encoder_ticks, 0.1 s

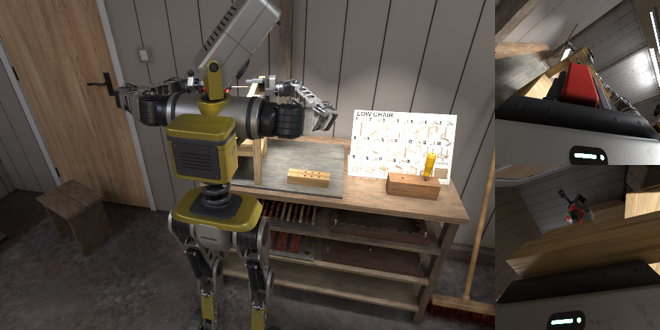R joints 68 19 -64 58 -29 65 5, 539 49 1137, -15 99 0, -1 0 -100, 60. L joints 77 56 -86 69 0 67 -55, 545 210 1139, 18 -98 1, -70 -12 71, 42. Torso joints 471. Base. Camera -804 -376 1620, 80 27 -53, 29 -96 -4
2826,2264,1320,2712,1716,2788,2107,60,2924,2689,1065,2835,2054,2814,1418,42,471,0,0,2048

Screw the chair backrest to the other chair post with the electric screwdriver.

2826,2259,1317,2715,1714,2783,2111,50,2924,2685,1066,2842,2054,2807,1416,32,471,0,0,2048
